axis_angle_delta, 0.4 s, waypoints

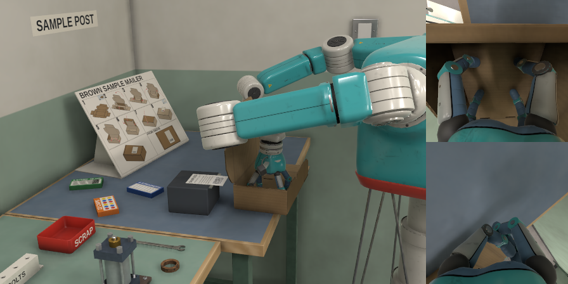R 566 -139 55, 4 -30 -95, -90 -43 10, 0, tips 0 25 80, -12 0 94, 0 -1 108, -100 0 105. L 383 109 15, 4 0 -100, 48 88 2, 76, tips 0 45 123, 45 0 122, 0 -45 122, -45 0 123. Base. Camera -244 1159 554, 58 -75 -30, -80 -60 -4

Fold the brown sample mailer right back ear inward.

right position: -8.4 0.1 0.1; rotation: 0.14 -0.29 -0.95 15.0; thumb: 0.0 -0.1 0.5; index: -0.6 0.0 -1.2; middle: 0.0 -1.1 -1.1; ring: 0.0 0.0 0.0
left position: 0.1 0.3 -1.3; rotation: 0.54 -0.84 0.09 0.9; gripper: 7.6; thumb: 0.0 0.0 0.0; index: 0.0 0.0 0.3; middle: 0.0 0.1 0.2; ring: 0.0 0.0 0.0
base: 0.0 0.0 0.0
